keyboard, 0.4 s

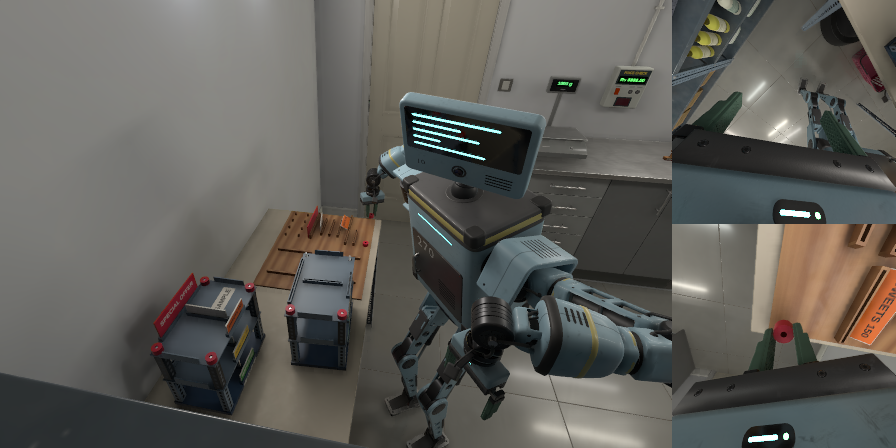R 174 979 1479, 0 100 1, -97 0 -25, 26. L 276 714 410, 0 100 0, -37 0 93, 110. Base. Camera 1032, 0 58 82, 100 0 0

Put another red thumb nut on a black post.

R> a56 r54 s45 q12 x26
